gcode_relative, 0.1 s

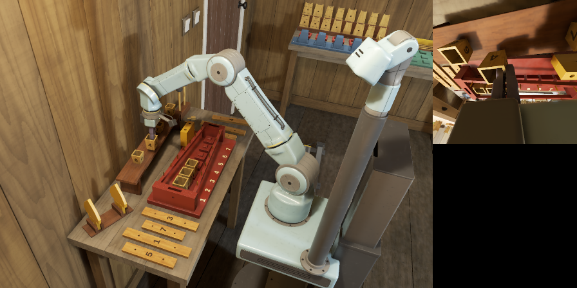R 630 -65 157, -1 8 -100, 14 -99 -8, 3. Base. Camera 59 870 979, 24 -75 -62, -94 -35 5

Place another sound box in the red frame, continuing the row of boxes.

G91 G1 X-18.5 Y-5.5 Z3.5 A0.0 B0.0 C-0.7 S0.0
